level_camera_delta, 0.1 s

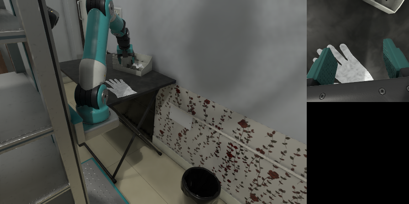R -154 381 1157, 7 94 34, 99 -10 8, 75. Camera 1251, 3 51 86, 100 -5 0

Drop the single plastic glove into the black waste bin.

R493505472499518503509
